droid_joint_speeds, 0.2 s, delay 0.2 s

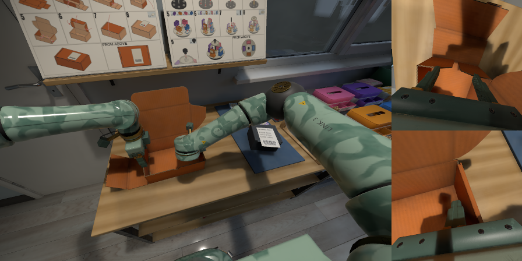R joints 99 16 -121 102 -159 92 75, 533 -100 26, 52 -22 -82, -8 -97 22, 0. L joints 106 26 -110 96 117 -86 5, 509 110 90, 1 0 -100, 100 3 1, 75. Torso joints 253. Base. Head -14 46. Camera 176 -18 529, 68 -17 -72, -25 -97 0

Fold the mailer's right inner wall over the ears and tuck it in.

[0.00, 0.00, 0.00, 0.00, 0.00, 0.00, 0.00, 1.00, 0.00, 0.00, 0.00, 0.00, 0.00, 0.00, 0.00, 0.31, 0.000, 0.000, 0.000, 0.00, 0.00, 0.00]
